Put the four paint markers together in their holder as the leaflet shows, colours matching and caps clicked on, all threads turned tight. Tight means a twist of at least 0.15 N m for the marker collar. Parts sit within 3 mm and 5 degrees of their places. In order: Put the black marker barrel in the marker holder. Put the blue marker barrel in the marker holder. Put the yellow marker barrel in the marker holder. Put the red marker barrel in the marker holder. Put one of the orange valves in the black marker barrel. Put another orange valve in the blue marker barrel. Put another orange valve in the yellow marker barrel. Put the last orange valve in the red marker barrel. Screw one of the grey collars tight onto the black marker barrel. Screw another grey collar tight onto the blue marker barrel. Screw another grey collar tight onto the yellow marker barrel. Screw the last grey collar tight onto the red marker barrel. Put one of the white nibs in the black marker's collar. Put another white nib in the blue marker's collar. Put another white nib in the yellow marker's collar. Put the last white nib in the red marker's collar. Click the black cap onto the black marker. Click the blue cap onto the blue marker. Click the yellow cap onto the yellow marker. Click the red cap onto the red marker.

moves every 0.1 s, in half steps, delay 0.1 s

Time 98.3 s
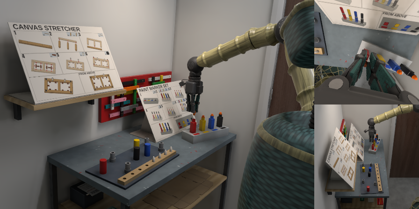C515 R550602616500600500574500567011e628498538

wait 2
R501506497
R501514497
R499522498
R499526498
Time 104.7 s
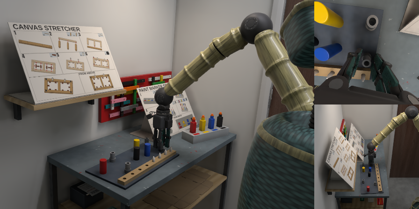C515 R509635569500600500571500570036e591498528

hold
R500500500500500500464
hold
hold
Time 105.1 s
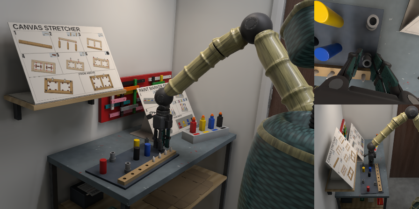C515 R510635569500600500571500570017e591498528

R500498500
hold
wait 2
R501486502500496500500
R507470506500490500500
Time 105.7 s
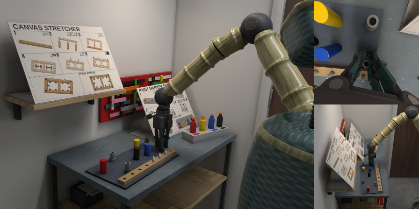C515 R510635569500600500571500570017e591498528

R523450519500478500500
R540440535500470500500e576492523
R555442551498464501500
R565448558497462499500
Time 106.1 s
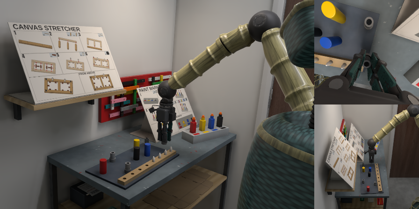C515 R516623574500600500557500582017e607496532

R565454560499462498500
R566456562502462499500
R569456563502460499500
R569458563500460500500e586518530
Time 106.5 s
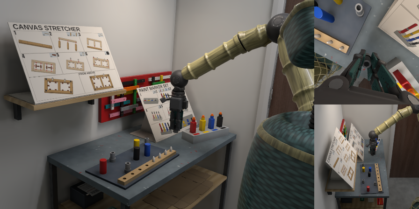C515 R529614586500600500535500594017e621497536

R569458563499462498500e583522529
R569460563499462498500
R568458561500462500500
R568456561500462500500
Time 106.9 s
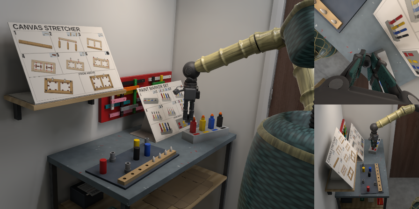C515 R546604601500600499502501600017e643503542

R568458561502462499500
R567462563502462499500e561530516
R569462563499462498500e557534518
R571464564499462498500
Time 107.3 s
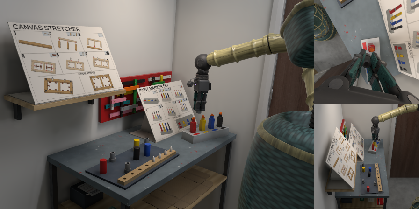C515 R560596613499600500477500597017e654507545

R570466566502460499500
R570470564502460499500
R572478566500462500500
R572490566500462500500e535538518
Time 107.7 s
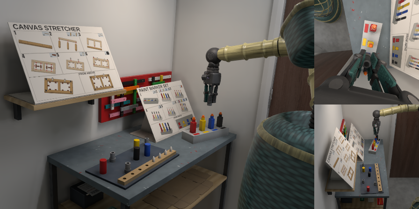C515 R578588629500600500446500584017e667516548

R566508562502464499500e530542520
R555526551501466497500e523540519
R534540531501472497500
R516548513500480500500
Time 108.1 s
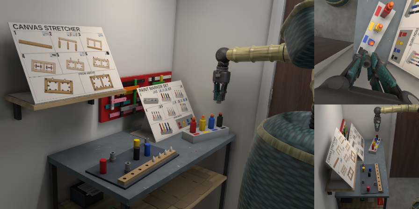C515 R592592641500600499426500567017e672524552

R505538502500490500500
R500524500
R497510499
hold
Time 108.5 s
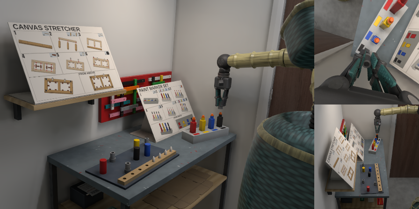C515 R593599642500600499422500562017e673526553

hold
R499500498
hold
hold
hold
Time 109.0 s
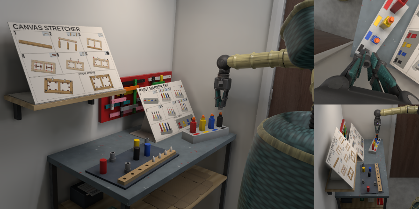C515 R593600642500600499422500562017e673527553

hold
R499498498
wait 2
R503504503
R506510509
R509518511
R508524510
R504528505
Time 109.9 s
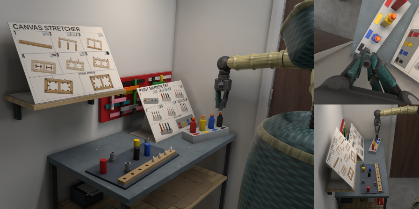C515 R594602644500600499422501562017e673528554

R501528502
R500522500
R499512498502506499500
R499504498502544499500e497492497
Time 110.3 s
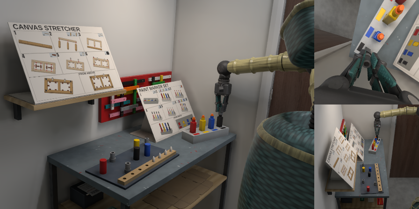C515 R595608645500600499422501563017e673530555

R498500496503578501500
R499498498500560500500
hold
hold
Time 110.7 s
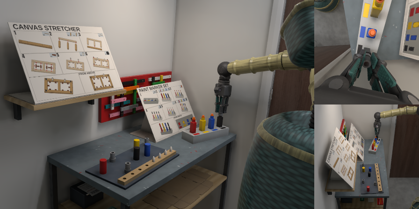C515 R595609645500600500451500587017e671527554

R499498498500500500500
hold
hold
Re487484495
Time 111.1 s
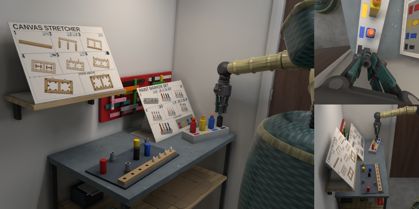C515 R595609645500600500453500588017e671527554

Re473468487
Re465460484
Re461460484
Re459460484
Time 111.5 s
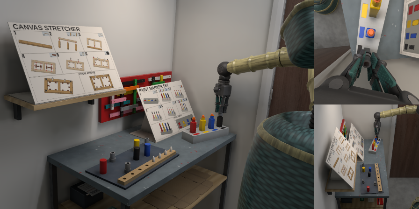C515 R595609645500600500452500588017e664519551

R501498497e469472487
Re484486493
hold
hold
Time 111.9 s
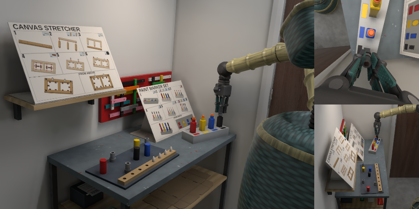C515 R595609644500600500452499588017e660515550

hold
R499498498499546498500
R500498500499592498500
R499498498501608497500
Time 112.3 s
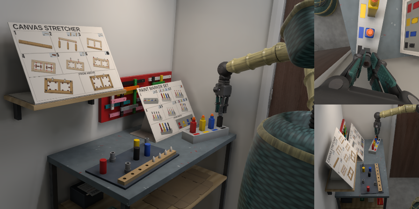C515 R595609645499600500464500593017e658514549

R501498497501608497500
R501498497501608497500e445470481
R502498499499608498500
R501498497499608498500
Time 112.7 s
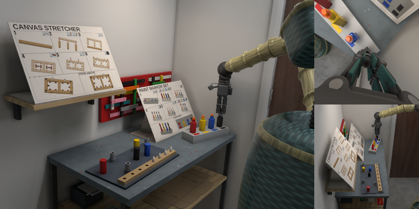C515 R595609645500600500552500585017e644505545

R501496497501610497500
R499496498501610497500
R499496498501608497500
R502498499498608496500
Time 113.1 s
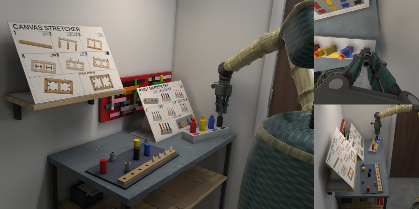C515 R595609645499600500598501520017e628500540

R502498499499608498500
R501498497501608497500e426496483
R501498497500608496500
R501498497500608496500
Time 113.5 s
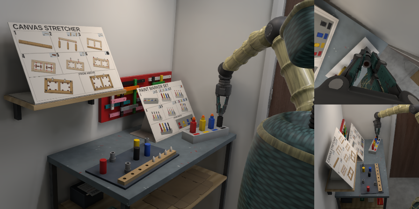C515 R595609645499600500582501442017e613500537

R499496498500608496500
R501496497501608497500
R502496499501608497500
R502498499499608498500
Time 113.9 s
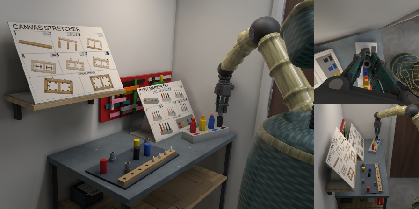C515 R595609644499600500514500401017e596502534

R500498500499602498500
R499500498501564497500
hold
hold
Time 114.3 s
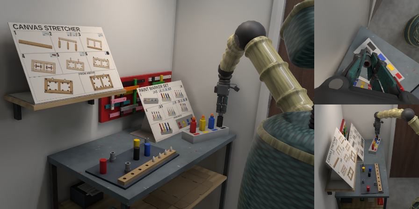C515 R595609645499600500458500409017e587506534

R502498499
R502498499500498500513
R500498500499484498500
R500498500499466498500
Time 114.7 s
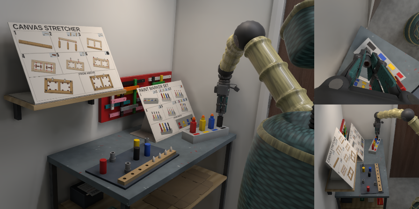C515 R595609644500600500459500409021e587505534

R499500498500438500500
R499500498500414500500
R499500498498404501500
R497498499498402501500e574482513
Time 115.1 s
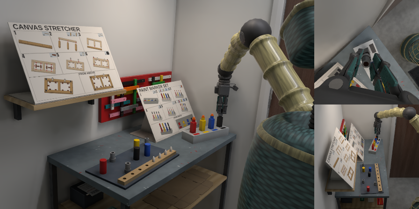C515 R595609644500600500509500400030e598502535

R500500500499402503500
R502498499501402502500
R499498498500402500500
R497498497498400501500
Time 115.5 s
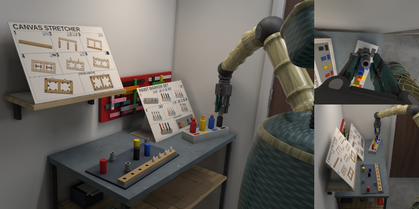C515 R595609645500600500574500432030e613499537

R497498499498400501500
R500500500500402500500
R500500500500402500500
R499498498498402501500
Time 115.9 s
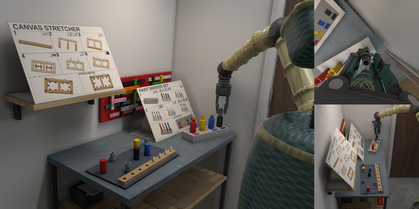C515 R595609645500600500600500491030e624500540

R499500498498402501500
R500500500499402503500
R497500499499402503500
R499498498500402500500e564526519
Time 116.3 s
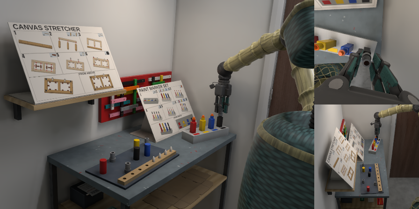C515 R595609645500600500573500568030e641504544

R499500498500402500500
R499500498498408501470
R500498500498442501500
R497498499500486500500
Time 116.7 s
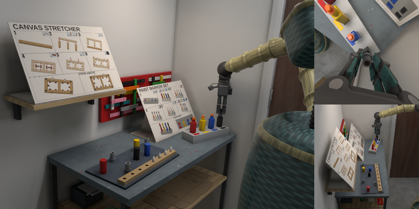C515 R595609645500600500514500599018e652510547

R497498497502542499500
R499498498502586499500
R499498498502606499500
R499498498502608499500e443474482
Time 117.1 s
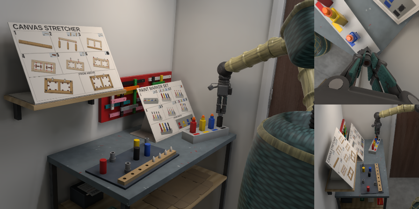C515 R595609645500600500550500586018e643505544

R500498500502608499500
R502498499502608499500
R500496500501608497500
R499496498501608497500
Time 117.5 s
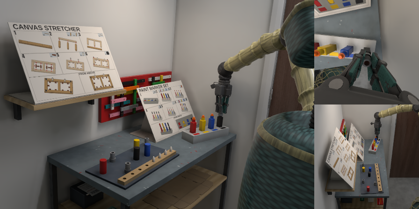C515 R595609644499600500597501523018e629501541

R500498500501608497500
R502498499501608497500
R502498499501608497500
R501498497501608497500
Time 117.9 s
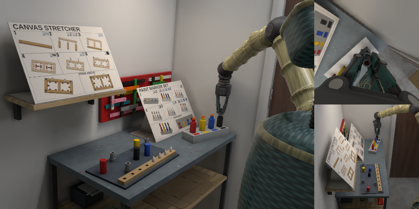C515 R595609645499600500589500454018e617500538

R501498497501608497500
R499498498501608497500e430512488
R499498498499608498500
R502498499499608498500
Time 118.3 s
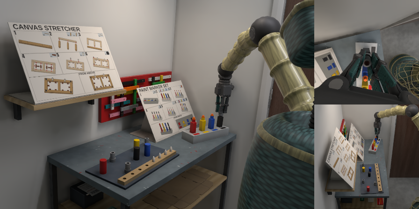C515 R595609645500600500527500404018e601501535

R500498500501608497500
R499498498501606497500
R499498498502606499500
R501498497502600499500
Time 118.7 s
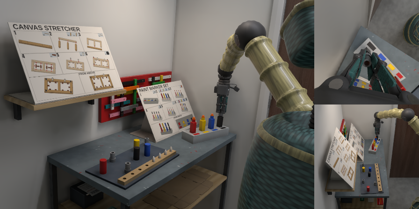C515 R595609645500600500449500414018e586506534

R500498500501564497500
R500498500
hold
R502498499500500500500
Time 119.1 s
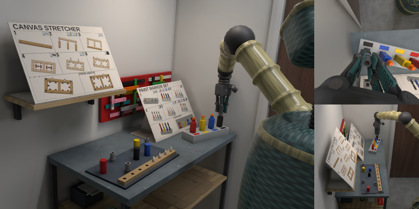C515 R595609645500600500415500447018e578510533

hold
R499498498502498499512
R499498498502484499500
R499498498500466500500
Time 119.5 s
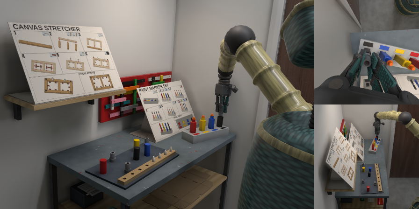C515 R595609645500600500416500446022e578509533

R500500500498436501500
R500502500498410501500
R502500499500398500500
R499498498500396500500
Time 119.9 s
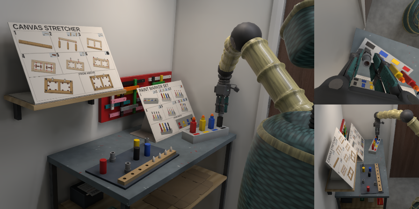C515 R595609645500600499447500415030e585506534

R497498499500396500500
R499500498498396501500
R500500500498398501500
R500498500499398503500
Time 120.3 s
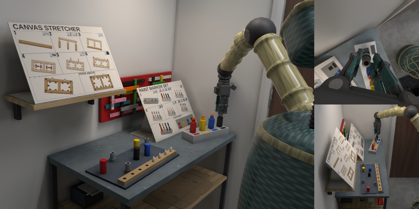C515 R595609644501600500531500405030e603501536

R499498498499396503500
R499498498498396501500
R499500498500396500500
R497500499500396500500
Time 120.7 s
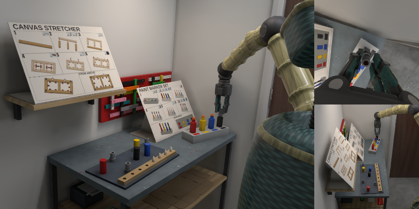C515 R595609645500600500584500446030e615500538

R499498498498398501500
R500498500498398501500
R499500498499396503500e577516520
R499500498499396503500
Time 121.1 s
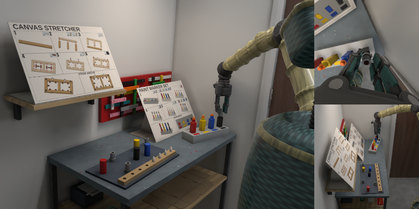C515 R595609645500600500595500530030e634502542

R500498500500396500500
R497500499500398500500
R497500497498398501500
R499498498498404501470e560530519
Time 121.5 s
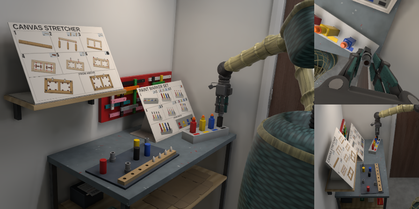C515 R595609644500600500547500588030e647507546

R500498500501438502500
R500500500500484500500
R499500498500542500500
R498500496502586499500
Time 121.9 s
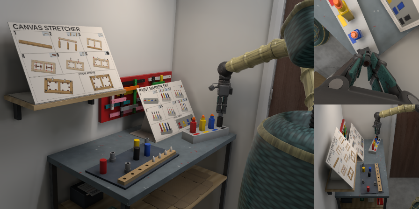C515 R595609645500600500517500599017e650508547

R499498498502606499500
R499498498500608500500
R500498500499608498500
R502498499499608498500e430482483
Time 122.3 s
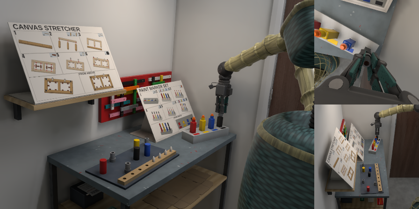C515 R595609645499600500581501559017e636502542

R499498498501608497500
R501498497501608497500
R501498497501608497500
R501498497501608497500e425496485
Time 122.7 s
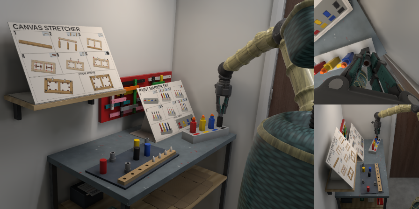C515 R595609645499600500598501481017e621499539

R502498499498608496500
R502496499498608496500
R499496498500608496500
R499498498500608496500
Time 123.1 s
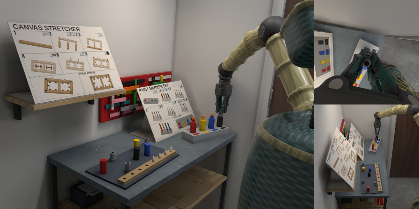C515 R595609645499600500554500416017e605500536

R501498497501608497500
R502498499501608497500
R502498499501608497500
R499498498501608497500
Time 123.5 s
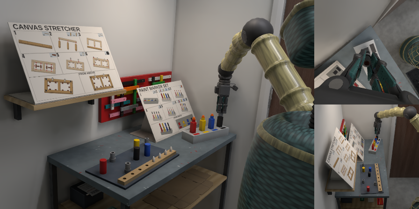C515 R595609645499600500476500403017e589505534

R501498497501608497500
R502498499501600497500
R500498500501562497500
R500500500501522497500
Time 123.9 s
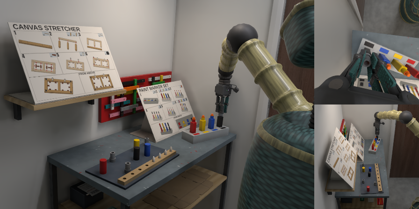C515 R595609644499600500416499445017e577510533

hold
hold
hold
R500498500500484500513
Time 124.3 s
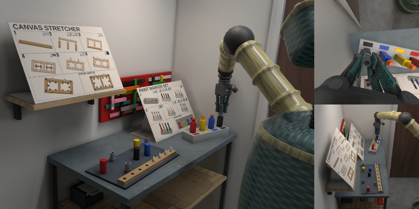C515 R595609644500600500414500449017e577510533

R500498500500464500500
R502498499500436500500
R499500498500410500500
R499500498500398500500
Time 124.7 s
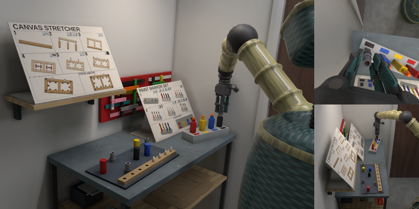C515 R595609645500600500438500422030e584507533

R499498498500396500500
R499498498500396500500
R499500498498396501500
R500500500498396501500
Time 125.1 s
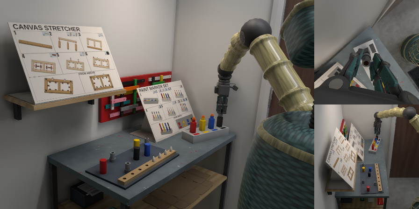C515 R595609644500600500501500400030e594502534

R500500500499396503500e579486513
R499498498499398503500
R499498498500398500500
R497498499500396500500
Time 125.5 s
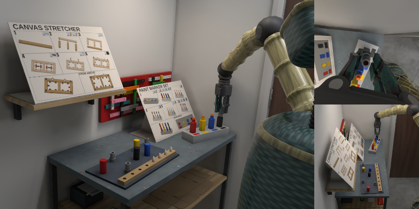C515 R595609644500600500578500437030e614499538

R497498499498396501500
R500500500498396501500e579508519
R500500500499398503500
R499500498499398503500
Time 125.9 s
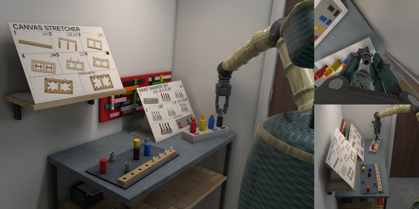C515 R595609645500600500600500501030e626500540

R499500498500396500500
R497498499500396500500
R497498499498398501500
R500500500498396501500
